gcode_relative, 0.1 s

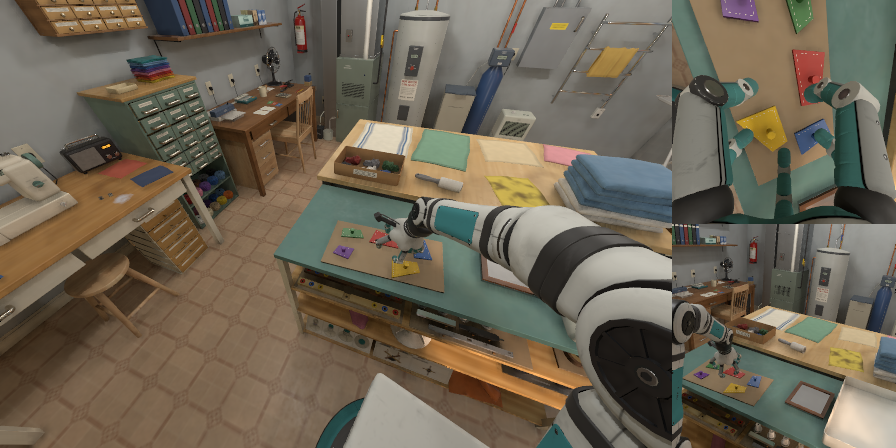R 523 322 126, 31 28 -91, 68 -74 0, 86, tips 0 -57 147, 46 -15 147, 28 39 147, -28 39 147, -46 -15 147. Base. Camera 10 232 702, 59 38 -71, 54 -84 0

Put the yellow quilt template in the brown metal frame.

G91 G1 X1.1 Y-5.3 Z-4.8 A-0.1 B-0.1 C-0.7 S66.5
M100 (thumb) 0.0 3.1 0.0
M100 (index) -3.1 1.1 0.0
M100 (middle) -2.1 -3.6 0.0
M100 (ring) 2.0 -3.6 0.0
M100 (little) 3.2 1.1 0.0
